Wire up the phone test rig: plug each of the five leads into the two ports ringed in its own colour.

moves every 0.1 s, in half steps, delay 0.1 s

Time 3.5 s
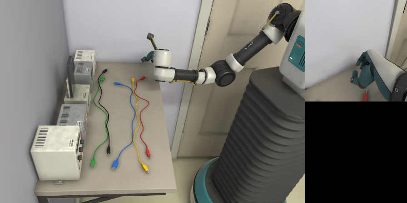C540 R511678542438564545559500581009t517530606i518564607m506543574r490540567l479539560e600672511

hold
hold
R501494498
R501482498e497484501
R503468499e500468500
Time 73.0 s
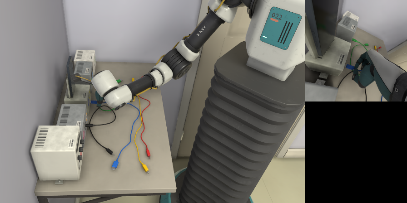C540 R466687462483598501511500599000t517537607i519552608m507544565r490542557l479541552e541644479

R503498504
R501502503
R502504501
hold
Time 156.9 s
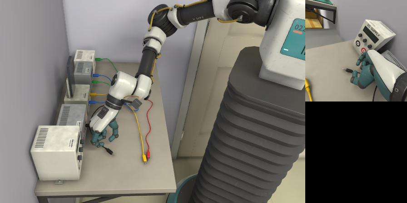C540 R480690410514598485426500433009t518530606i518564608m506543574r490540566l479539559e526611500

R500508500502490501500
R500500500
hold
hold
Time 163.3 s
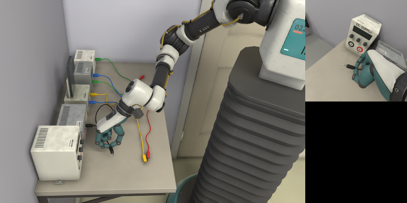C540 R483687404505596471401500485000t517537606i519553608m506545564r490542558l479541552e542632493

R509496484494538499500
R506496485495538502500
R506496485496538503500
R506498485497538501500
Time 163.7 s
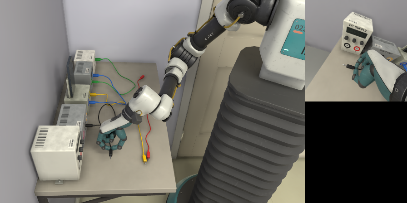C540 R484687402497594467400500509000t517537606i519553608m506545564r490542558l479541552e549640487

R506498485497538501500
R504498484497538501500
R504498484497538501500
R504498484497538501500
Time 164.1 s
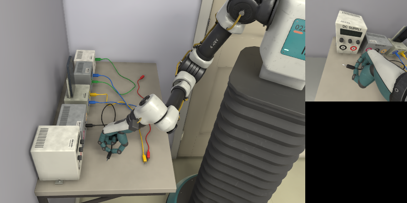C540 R485687399487593467407500536000t517537606i519553608m506545564r490542558l479541552e557647474

R504498484499538502500
R503498486500540500500
R501498485500540500500
R501498485500538500500
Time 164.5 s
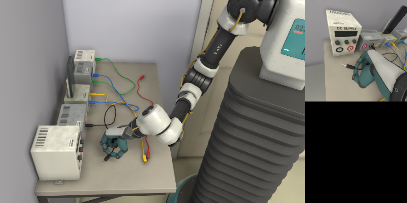C540 R485687396478593470420501561000t517537606i519553608m506545564r490542558l479541552e561651461

R501500485500538500500
R501500485500538500500
R501500485500538500500
R501500485500538500500
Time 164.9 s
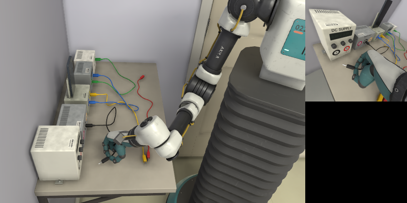C540 R485687393471593477440501580000t517537606i519553608m506545564r490542558l479541552e562651448

R500498487500538500500
R500498487500540500500
R499500486498540499500
R497502485499538497500
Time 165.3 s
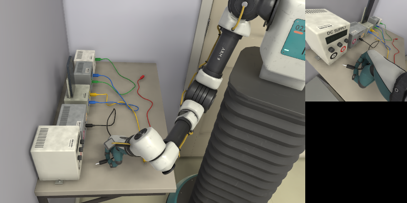C540 R484687391465593486465501594000t517537606i519553608m506545564r490542558l479541552e560648435

R494502486499538497500
R491502488501536498500
R487504491501530498500
R488504493499524497500
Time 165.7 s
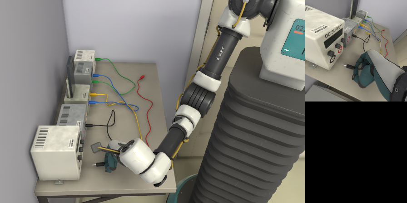C540 R482689388464593496492501600000t517537606i519553608m506545564r490542558l479541552e554642424

R488502496499518497500
hold
hold
hold
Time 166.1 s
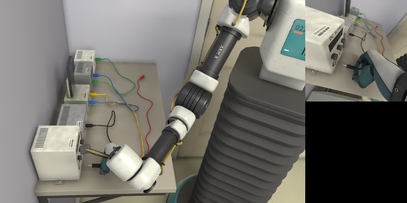C540 R480690387466594501506501600000t517537606i519553608m506545564r490542558l479541552e550638418

hold
hold
R504496502
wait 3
R488494501500502496500
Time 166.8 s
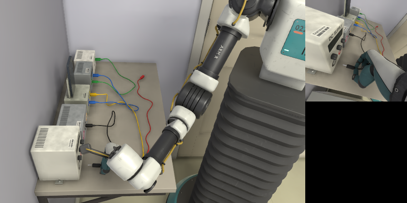C540 R480690387466594501505501600000t517537606i519553608m506545564r490542558l479541552e550638418

R475490500499502490500
R469488499499500488500t501504498i500495497
R476492498500500491500m500500501
R485492499500500496500i501496498
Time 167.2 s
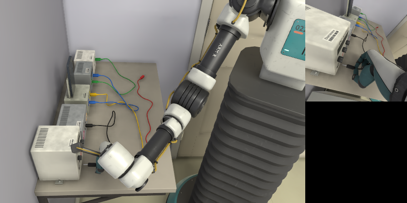C540 R476689387471596501506501600000t517537606i519552608m506545564r490542558l479541552e546634416

R493492501
R496494503
R496496500
hold
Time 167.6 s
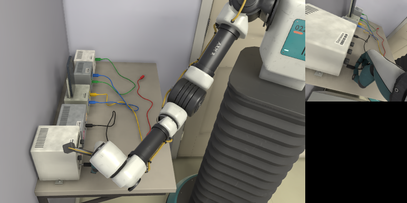C540 R473689387473596501506501600000t517537606i519552608m506544565r490542558l479541552e543632414

R500496500
hold
hold
R497496501t501506497i501494496m500500499
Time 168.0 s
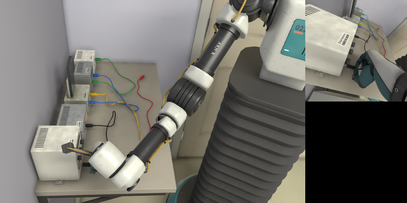C540 R473689387473596501506501600000t517537606i519552608m506545565r490542558l479541552e543631414

R491496500r500501499
R489494499m500500498l500501499
R489494499r500501498
R487492500t502507496i501493496
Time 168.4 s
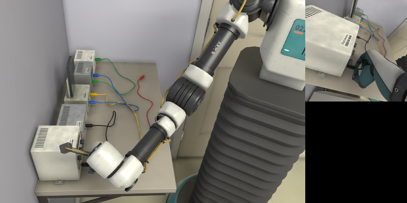C540 R471689386473596501506501600000t516537606i519552608m506545564r490542557l478541552e542630413

R485492499t502508496i501492495
R485494499t502510495i502491494
R483494498t502511495i502489494
R480492499t503511494i503488493m500501499
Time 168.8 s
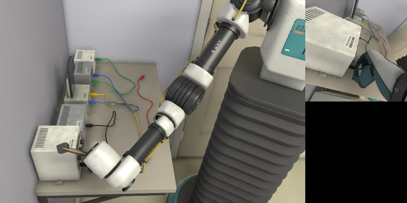C540 R470689386474596501506501600000t516538606i519553608m506544563r490543556l478542551e540628411

R483494498t503512493
R490496501i503487492
R496498503
R498498504
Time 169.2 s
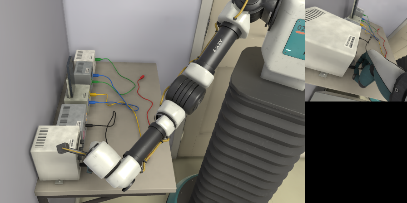C540 R470689386473596501506501600000t516538606i519553608m506545562r490543556l478542551e540627411

hold
hold
R499496502
R504492502t503508495i502492495m500499503r500499502l500499501
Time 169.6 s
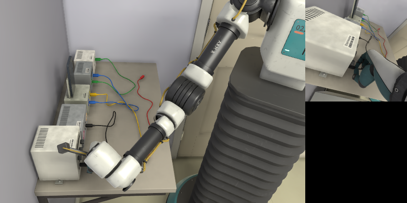C540 R470689386473596501506501600000t516538606i519552607m506545562r490543556l478542551e541629412

R512474502500498504500t502499500i500504499r500499504l501498505
R526456507501494507500t501493501i498511500m500499510r500498508
R541454513501482512500t501492501i499512500m500499506l501498506
R550466518501470514500i499508501r500499505l500499504
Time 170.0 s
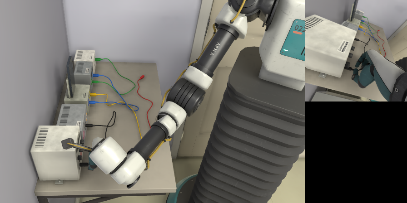C540 R473682387468595499500501600005t518533607i518561607m507544570r490541563l479539556e545636419

R550478520501464514500t500497500m500500502
R546486520500462513500m500500504r500500502l500500502
R545492522499462511500
R544492524499462511500
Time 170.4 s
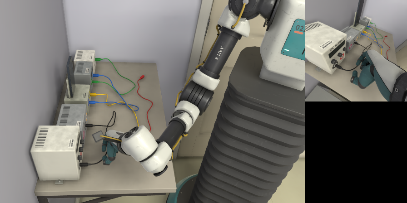C540 R482679391461592490477500597009t518530607i518564608m507543573r490540566l478539559e555645430

R543494525498462508500
R543496525499460506500
R543496525498460504500
R543498525499460502500
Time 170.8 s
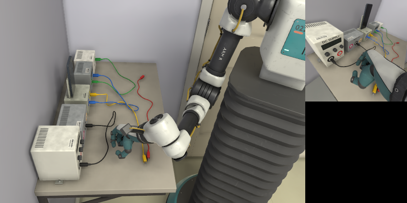C540 R490679395461590478450500587009t518530607i518564608m507544574r490540566l478539560e566651445

R542500527499460502500
R542500527499462502500
R542502527500462500500
R540502526501460498500
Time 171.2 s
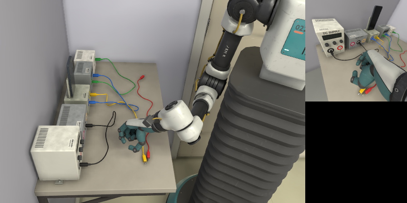C540 R499679401468589468428500570009t518530607i518564608m507544574r490540566l478539560e575653462

R539504528504460497500
R537506529506462497500
R536508531509462496500
R534510530509462496500
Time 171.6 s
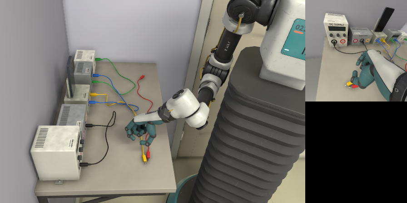C540 R508680407480591463411500546009t518530607i518564608m507544574r490540566l478539560e581650479

R534512530512462495500
R532516529514464496500
R529518527514466496500
R526524523513472498500
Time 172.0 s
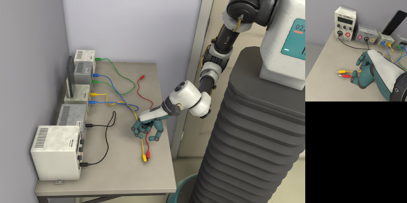C540 R516684415494595469402500518009t518530607i518564608m507544574r490540566l478539560e582642496

R518532509510480499500
R510538499505490498500
R504524493503496499500
hold
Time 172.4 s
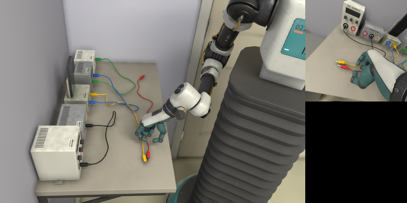C540 R518691416498596473400500508009t518530607i518564608m507544574r490540566l478539560e584641497

hold
R501498498
R502500496t500505499i500495500
R499508490504496500500t500504498i500497499m500500499r500500499l500500499
R498514483507494499500t500504500i500496500m499500500r500500499
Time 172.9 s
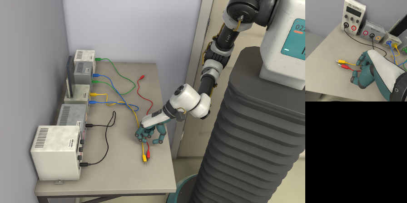C540 R518691416498596473400500508008t518531607i518563608m507544574r490540566l478539560e584642497

R497520480509492500500t500503499i500497499m500500499
R499520481509494500500t500501501i500499501m500500501r500500501l501500500
R499520486507496499500t500501499i500497499m500500499r500500499
R501518489503498499500t500499500i500500501m500500501r500500501
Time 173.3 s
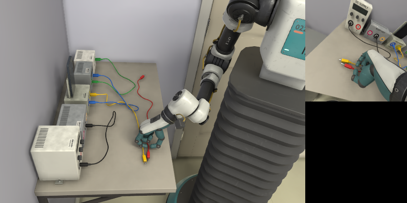C540 R518696413499598478400500503001t518535606i518559607m506543574r490540566l478539559e585645492

R501514494t500502499i500497499m500500499r500500499
R500510496t500499501i500501501m500500501r500500501
Ri500501500
Rt500499501
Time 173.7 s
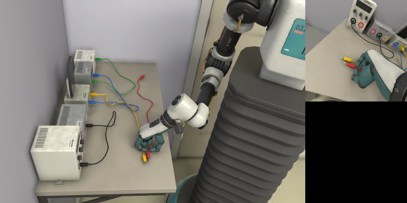C540 R517699412499598479400500502000t518536606i518558607m506543574r490540566l479539559e585646489

Rt500499501
hold
Rt500498501i500502501
R502498496i499502501
R502496496
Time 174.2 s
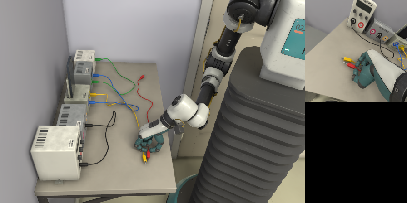C540 R517699412499598479400500502000t518536606i519559607m506543574r490540566l479539559e585646489

R502498496i499502501
R502500496
R502502496i500501501
Rt500500501
R502502496
hold
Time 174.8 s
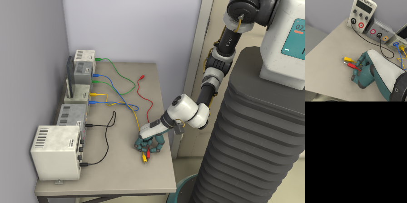C540 R518699412499598479400500502002t517535606i518560608m506543574r490540566l479539559e585646489

hold
Rt500504500i500495500
hold
Ri501495500
Rt500499500i501495500
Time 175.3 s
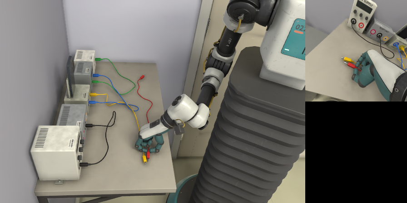C540 R518699411499598479400500502000t517538606i518557608m506543574r490540566l479539559e585646489

Rt500500499i500497499m500500499r500500499
Rt501503497i501495497m500500497r500500497l500501498
Rt501508496i501492495l501500497
R503498499m500500497r500500497l501500497
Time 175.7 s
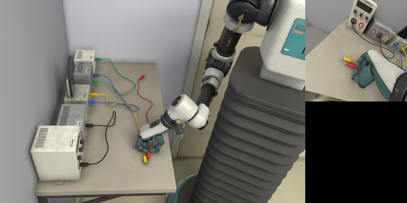C540 R518699411499598479400500502000t518537606i519555607m506543573r490540564l479539558e585646489

R501496498m500500497r500500497l501500498
R501494498t501505497i501495498m500500497r500500497l500500498
R501492498t500503498i500497499m500500497r500500497l500500498
R501490498t500503499i500498500m500500497r500500497l500500498
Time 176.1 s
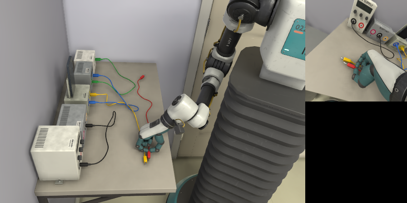C540 R518698411500598479400500502000t518538606i519554607m507543569r490540561l479539555e585646489

R501488498m500500497l500501498
R501482498r500501498
R501476498i501497498m500501498l500501499
R500470496
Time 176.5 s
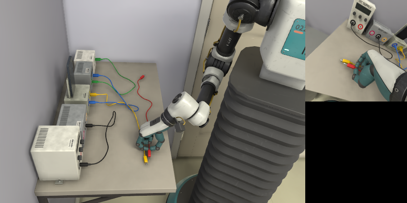C540 R518696412500598479400500502000t517538606i519554608m507543566r490541558l479540553e585646489

R500468496
R502478496
hold
R501498498
